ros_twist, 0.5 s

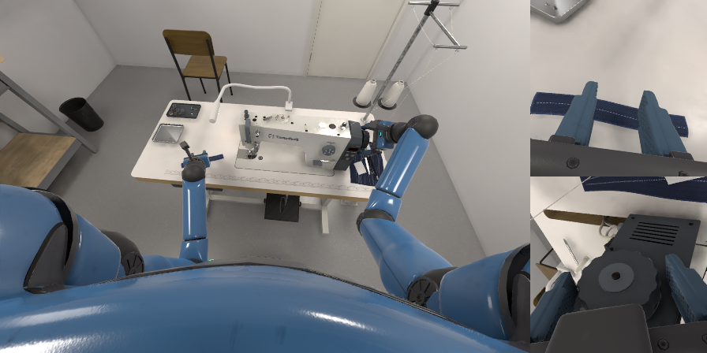R 647 -341 158, 47 31 -82, -87 0 -50, 94. L 574 357 61, 77 31 -56, 38 -92 0, 43. Camera 97 7 744, 50 5 -86, 10 -99 0

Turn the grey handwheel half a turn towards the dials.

right_twist: {linear: {x: 0.001, y: 0.000, z: -0.001}, angular: {x: 0.00, y: 0.00, z: 0.00}}
right_gripper: {position: 0.070}
left_twist: {linear: {x: 0.000, y: 0.000, z: 0.000}, angular: {x: 0.00, y: 0.00, z: 0.00}}
left_gripper: {position: 0.043}
